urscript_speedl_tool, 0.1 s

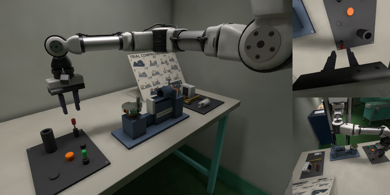R -284 258 535, 0 100 0, -76 0 -65, 34. Base. Camera 382, -1 38 93, 100 2 0

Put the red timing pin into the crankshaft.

speedl(in_tool([-0.006, 0.001, 0.029, 0.00, 0.00, 0.00]), a=5)
rq_move(177)
set_base([0.000, 0.000, 0.00])
